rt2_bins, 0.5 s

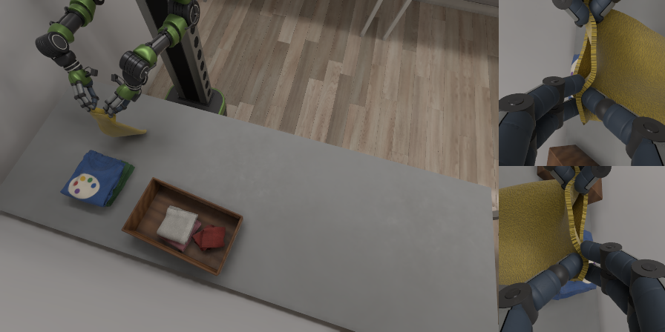R 543 -28 1031, 73 53 -42, 50 0 87, 0, tips 0 -7 147, 12 6 147, -12 7 148. L 545 61 1031, 73 -53 -42, -50 0 -87, 0, tips 0 7 147, 12 -6 148, -12 -6 148. Base. Camera 887 732 1835, -33 -9 -94, -28 96 1

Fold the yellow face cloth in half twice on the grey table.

0 127 128 141 129 112 128 255 128 128 128 128 128 128 128 128 128 128 127 141 128 112 128 255 128 128 128 128 128 128 128 128 128 128 128 128
